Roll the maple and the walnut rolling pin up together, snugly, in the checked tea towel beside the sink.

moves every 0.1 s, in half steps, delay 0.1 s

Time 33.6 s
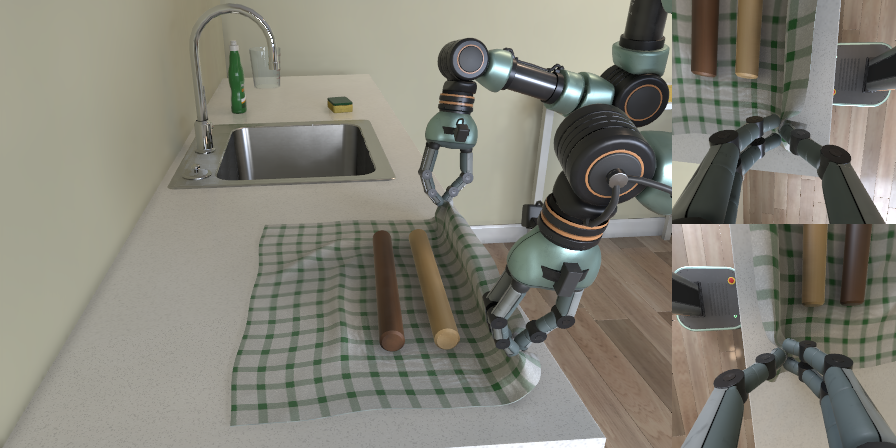C524 R542599489485596478402483494000t500494646i512507647m488506647e628562511 L549599383483596520598516506000t500505646i512488648m488490647e636562373

R414484494500500514500 L412482496498500514500
R414492494502500511500 L414492496496500512500
R422498495505502509500 L421498497494500509500
R432504495505502509500 L434504497495498507500
R446508495505502509500 L446508497495498507500
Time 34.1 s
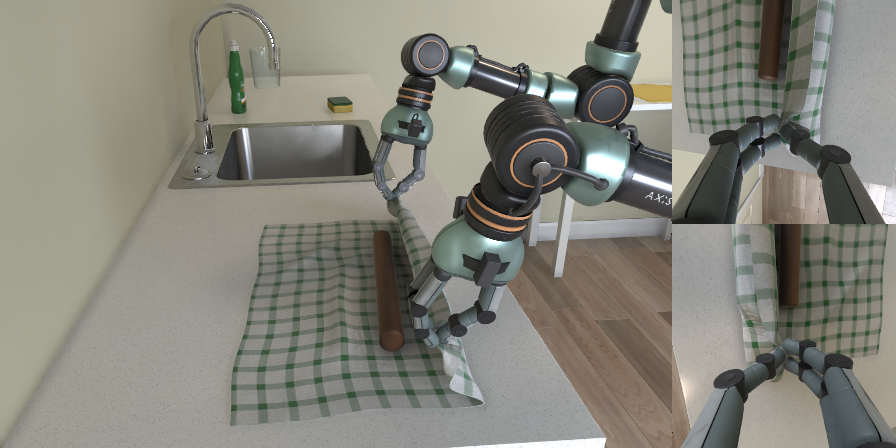C524 R521598488476595480404474494000t500494646i512507647m488506647e612561506 L527598382474595517597525506000t500504646i512488648m488490647e620561376

R454510497505502509500 L454512497495498507500
R462516498505502507500 L462516498495498507500
R468522499 L468520499
R474526498 L476526498498500502500
R482528499 L480528499
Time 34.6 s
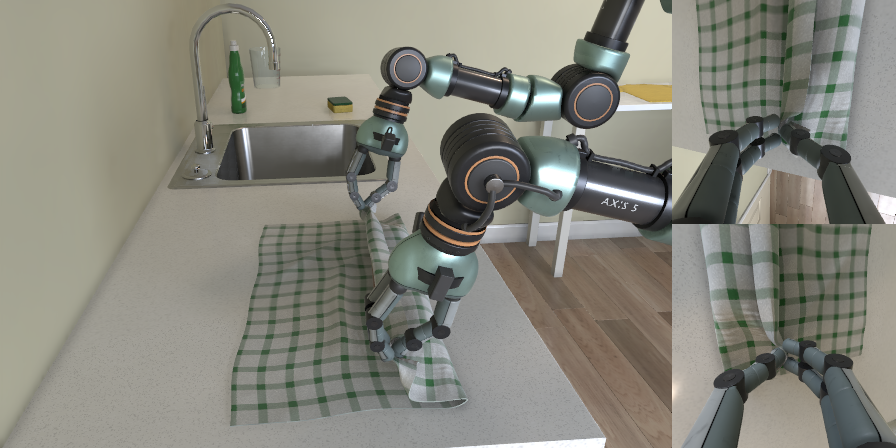C524 R511603487472594483405471494000t500494646i512507647m488506647e606560503 L517603381470595514595529506000t500504646i512488648m488490647e613559379

R490532498500500498500 L490532500498500498500
R498532500501500496500 L498532500501500496500
R504530501499500494500 L504532499503500492500
R508524501496498489500 L508526499506500491500
R510516502494498489500 L510516500508502489500
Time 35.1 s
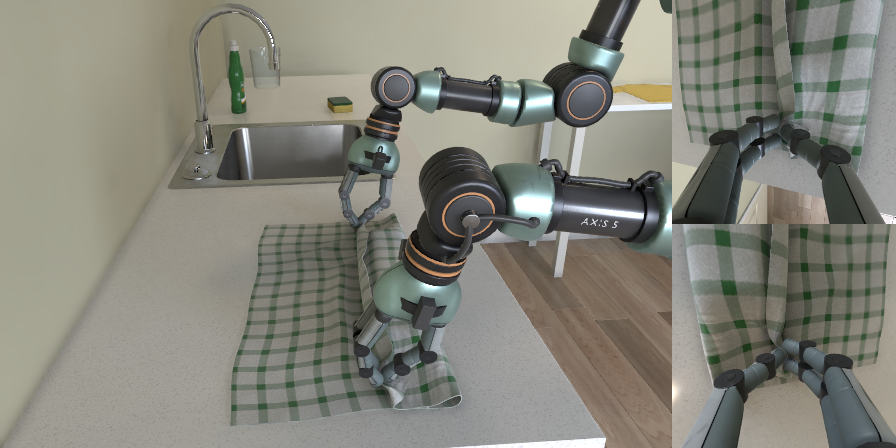C524 R510611487477596482403475494000t500494646i512507647m488506647e603559503 L516611381475596515597524506000t500504646i512488648m488490647e610558378

R510508504493498491500 L510506500506502491500
R508502503497500493500
R506500501 L506500499502500498500
hold
hold
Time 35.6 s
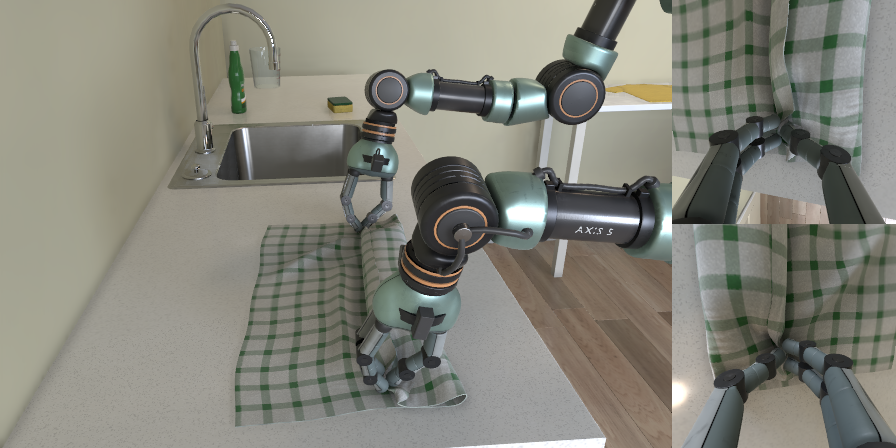C524 R511612487482596479402480494000t500494646i512506647m488506647e601558504 L517612381479596519598520506000t500504646i512488648m488490647e609558377

hold
R502498500t500517491 Lm500513495
R502496500t500510494i500492496m500492495 L502496500t500489493i500511495m500508496
R502490500t500497498i500503498m500503498 L504490501t500503498i500502498m500499499
R502482500498500502500t500488499i500511499m500511499 L502482498502498502500t500513499i500495499m500493500
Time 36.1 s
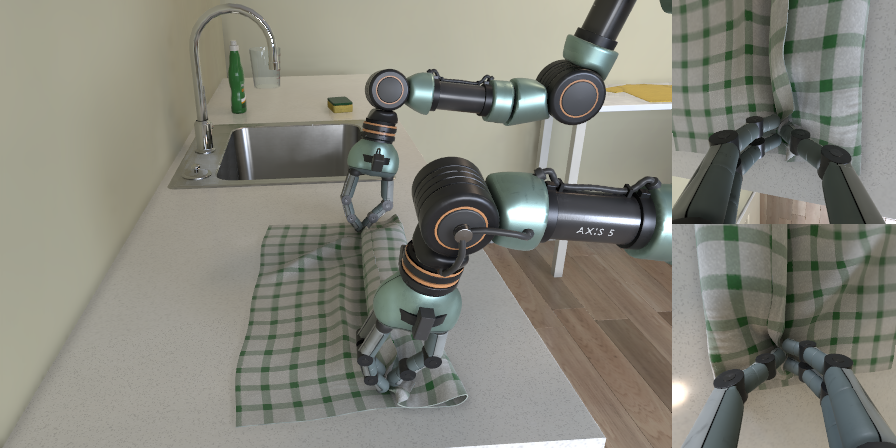C524 R511611487482596479402480494000t500493645i512507646m488506647e601558504 L517611381480596519598520506000t500506646i512489647m488490646e609558377

R502466502490504509500t500487500i500512500m500513500 L502466498507496507500t500515500i500493500m500492501
R504454501486508514500t500489501i500510501 L502452500512494514500i500493500
R507452493481510517500t500495501m500505501 L504452511517490519500t500505500
R509458481476510520500t500499500i500501500m500501500 L507460519520488524500i500499500m500499500
R513474468472512522500 L507472534524488526500
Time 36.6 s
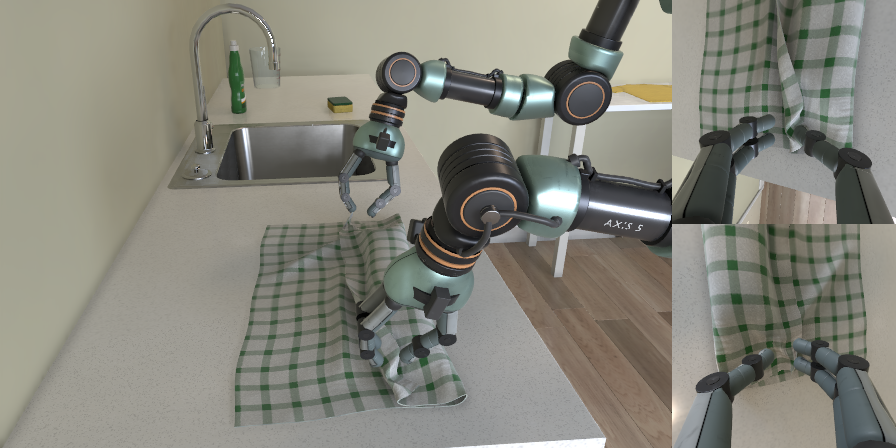C524 R511602486469590469405469503021t500480646i512518646m488519647e608560509 L518602383466590527594530515020t500519645i512482646m488482647e616560373

R515486458472512524500 L505484543526488529500
R516492452471514526500 L504492549526486529500
R516492452471514526500 L506494550526486529500
R518494452471514526500 L506494550526486529500
R516496450472512524500 L506496552526488529500
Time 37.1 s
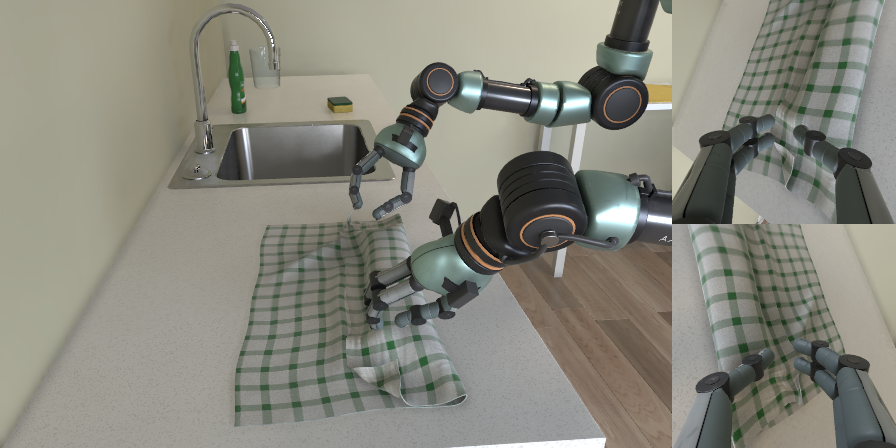C524 R514599474447571454415453524020t500481645i512518646m488518647e625562507 L518599395442571540581547534020t500519645i512482647m488482647e631562377

R513508447474512522500 L503506553522490526500
R508518451479510519500 L502518549519490521500
R504528464486506512500 L498528534512492512500
R494526485 L493526515505496505500
R475518494498500502500 L473518504502500502500
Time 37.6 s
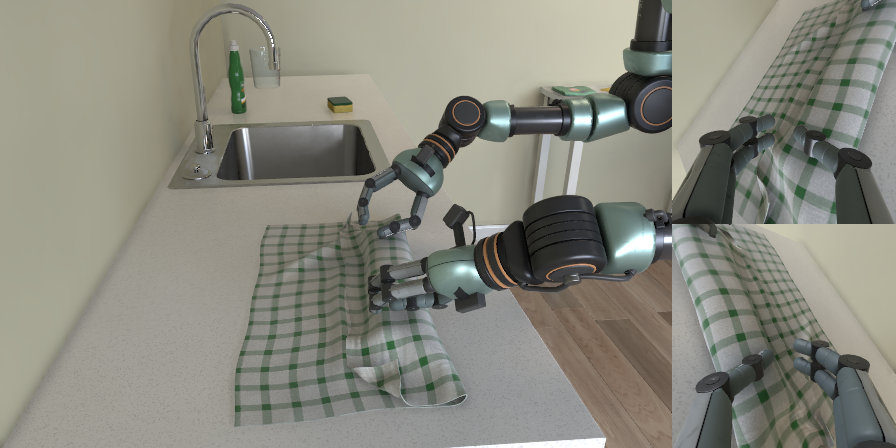C524 R515603464435556448424447537019t500482645i512518646m488518646e632562499 L517603405430556544571553547020t500519645i512482647m488482647e637562385

R456510497 L454508498
R440510496 L438510496
R428510496t500496502 L428512494
R422508495 L424512494t500504502
R424508494t500495502 L424508492t500505502
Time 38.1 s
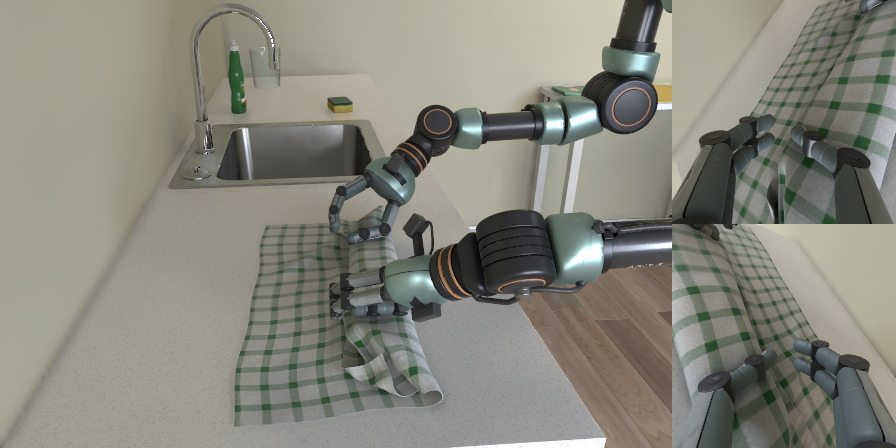C524 R500605463435555447424447538017t500484645i512518646m488518646e616562499 L502605405429555545571553547017t500516644i512482647m488482647e622561384

R426510494t500494502 L426510492
R430512495t500494502 L428512492t500505502
R442508497 L442510495t500505502
R460502497t500495501 L459502493t500505501
R488484498 L487484496
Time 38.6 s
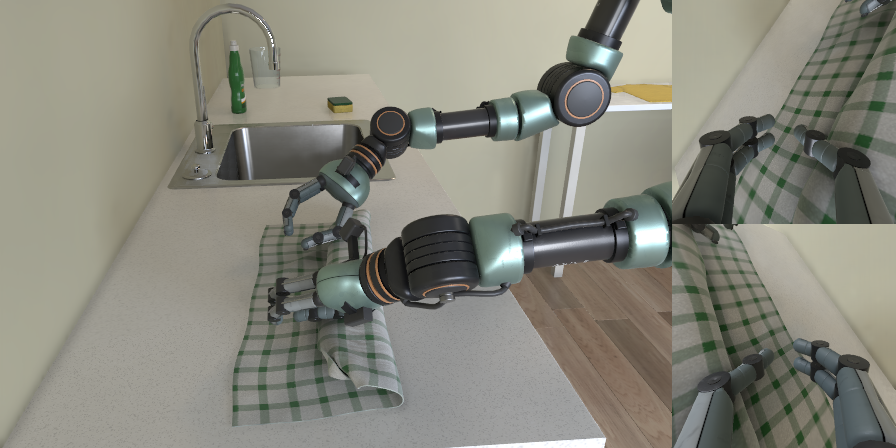C524 R483605462436556447423448538022t500479646i512518646m488518646e599558498 L485605404430556544571552547022t500521647i512482647m488482647e604557382

R514468498 L515466496t500502500
R550466502t500501499 L552466502t500499499
R578476505t500503499 L578476505t500497499
R582490505t500503499 L582490505t500497499
R564494504 L564496504
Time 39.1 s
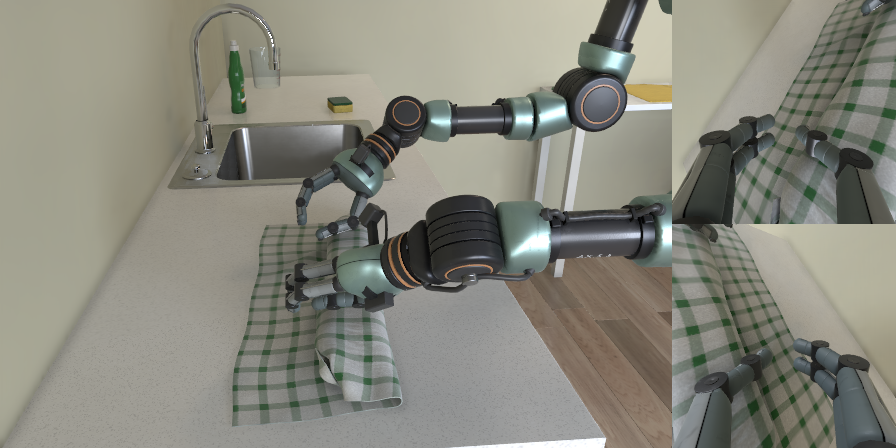C524 R495600462435555448424447538022t500479646i512518646m488518646e612561499 L497600404429556544571553547021t500521646i512482647m488482647e618561383

R534500502 L534500504
Rt500501500
L498500500
hold
R504498501502500500500
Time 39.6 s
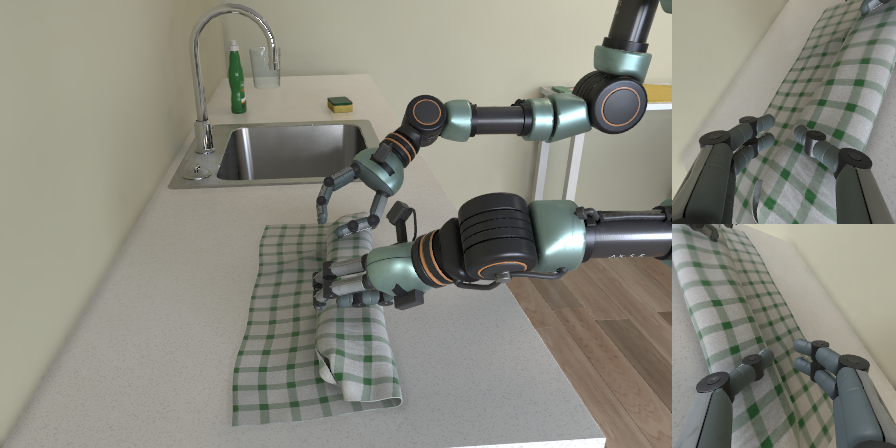C524 R499600462435555448424447538020t500481646i512518646m488518646e616562499 L501600404430556544571553547021t500520646i512482647m488482647e622561384

R506496501508500501500 L502496500494500501500
R504498499512500502500 L496500501488502502500
R501508496513500504500 L491508503486502502500
R498518498512498502500 L491518503488502500500
R490520498 L488518500492500501500
